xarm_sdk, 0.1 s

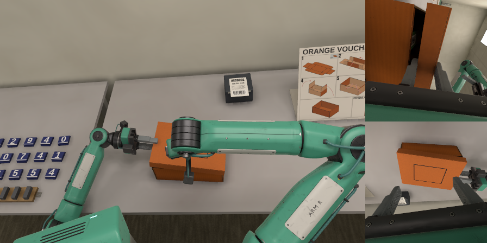R 443 -200 302, 42 1 -91, -3 100 -1, 100. L 629 -66 123, -23 -96 -15, -3 -15 99, 31. Base. Camera -92 -222 1070, 65 3 -76, -11 -98 -14
right.set_servo_cartesian([442.6, -199.7, 302.2, -179.6, 24.7, -177.8])
right.set_gripper_position(771)
left.set_servo_cartesian([629.1, -66.2, 123.0, 98.7, 0.2, -13.2])
left.set_gripper_position(243)
base.move(0.0, 0.0, 0.0)

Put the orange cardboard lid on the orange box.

right.set_servo_cartesian([442.7, -199.7, 302.2, -179.6, 24.7, -177.8])
left.set_servo_cartesian([628.7, -65.7, 129.9, 98.7, 0.3, -13.2])
left.set_gripper_position(359)
base.move(-0.1, 0.0, 0.0)
